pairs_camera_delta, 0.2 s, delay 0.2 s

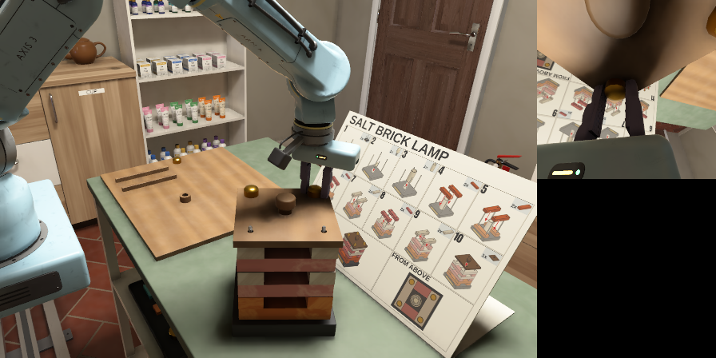R 69 13 715, -2 89 46, -91 -21 36, 25. Base. Camera 544, 2 -89 -46

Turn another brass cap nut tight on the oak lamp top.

position x=+8 y=-3 z=+5 rotation rx=-1.3 ry=+43.4 rz=+22.3 grip=-25 | base forward=+0 left=+0 turn_left=+0.0
